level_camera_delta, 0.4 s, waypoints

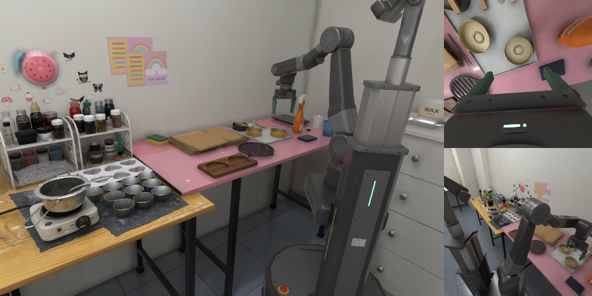R 357 358 1549, 0 100 0, 91 0 41, 110. Base. Camera 1292, 2 36 93, 100 -5 0

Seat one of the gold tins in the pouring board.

R503549512501480499500 B500500500
